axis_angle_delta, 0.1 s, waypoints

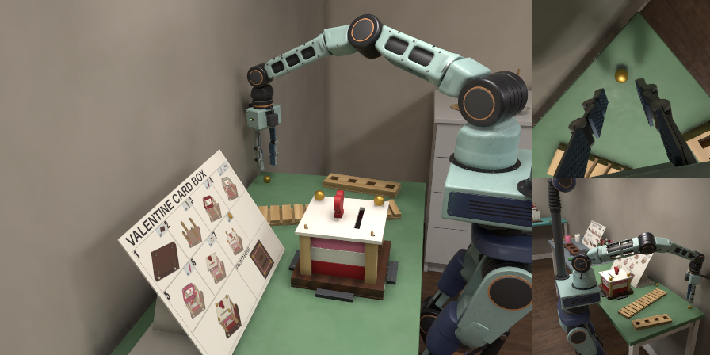R 669 -163 899, -1 1 -100, -39 -92 -1, 45. Base. Camera 37 1114 1464, 41 -82 -40, -90 -42 -6

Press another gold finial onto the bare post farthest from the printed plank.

position: 0.5 -0.3 -0.7; rotation: -0.89 -0.45 -0.05 1.0
base: 0.0 0.0 0.0
